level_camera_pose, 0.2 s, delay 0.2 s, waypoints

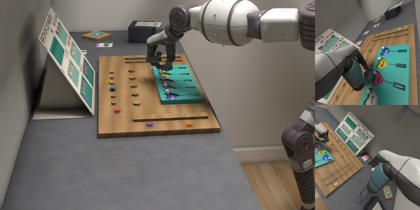R -13 412 2168, 0 100 0, -88 0 -47, 119, tips 21 -14 152, 30 130 154, 6 130 155. L 4 618 1748, -6 100 4, 74 7 -67, 0, tips 24 -43 134, 27 -69 136, 9 -55 83. Camera 696, 0 40 92, 100 0 0
R497603792500600500412500453119t500500500i500500500m500500500 L501655687494600504574507433000t500500500i500500500m500500500

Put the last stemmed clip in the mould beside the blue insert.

L513657712497600507538507408000t501496499i501504499
